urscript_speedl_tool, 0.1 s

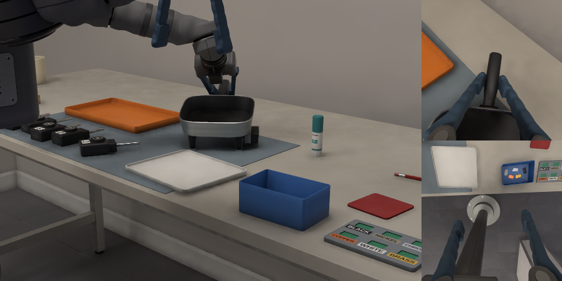R -35 143 1065, 0 100 0, 80 0 -60, 124. L 29 351 1641, 14 68 72, 99 -7 -12, 27. Camera 449, 0 28 96, 100 1 0

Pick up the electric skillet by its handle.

speedl(in_tool([0.000, 0.000, 0.000, 0.00, 0.00, 0.00]), a=5) # right
rq_move(0) # right
speedl(in_tool([0.005, -0.101, -0.007, 0.44, -0.23, -0.39]), a=5) # left
rq_move(254) # left
